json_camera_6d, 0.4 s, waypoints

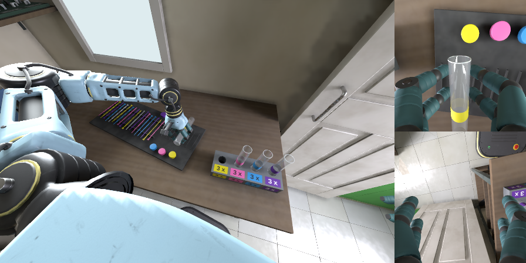R 466 183 255, 0 60 80, -90 -35 26, 112, tips 19 -66 131, 19 66 131, -19 66 131, -19 -66 131. L -76 22 578, 5 66 75, -92 -26 30, 23, tips 19 18 130, 19 -21 131, -19 -20 131, -19 19 131. Base. Head 26 53. Camera 565, 0 -59 -80
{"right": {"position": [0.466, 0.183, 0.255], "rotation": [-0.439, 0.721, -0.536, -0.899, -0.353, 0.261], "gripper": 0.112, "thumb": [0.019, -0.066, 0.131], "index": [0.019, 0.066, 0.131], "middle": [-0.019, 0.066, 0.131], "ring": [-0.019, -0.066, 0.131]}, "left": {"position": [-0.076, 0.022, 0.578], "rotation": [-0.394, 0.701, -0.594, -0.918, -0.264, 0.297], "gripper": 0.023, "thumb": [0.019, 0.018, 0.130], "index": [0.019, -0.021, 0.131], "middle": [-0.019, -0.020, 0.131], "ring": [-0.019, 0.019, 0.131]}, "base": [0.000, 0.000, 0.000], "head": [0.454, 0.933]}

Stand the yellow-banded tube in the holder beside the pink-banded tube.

{"right": {"position": [0.467, 0.183, 0.256], "rotation": [-0.439, 0.722, -0.536, -0.899, -0.353, 0.261], "gripper": 0.112, "thumb": [0.019, -0.066, 0.131], "index": [0.019, 0.066, 0.131], "middle": [-0.019, 0.066, 0.131], "ring": [-0.019, -0.066, 0.131]}, "left": {"position": [-0.005, 0.016, 0.505], "rotation": [-0.146, 0.375, -0.915, -0.943, 0.228, 0.244], "gripper": 0.008, "thumb": [0.019, 0.004, 0.125], "index": [0.019, 0.004, 0.120], "middle": [-0.019, 0.003, 0.121], "ring": [-0.019, -0.003, 0.121]}, "base": [0.000, 0.000, 0.000], "head": [0.454, 0.933]}
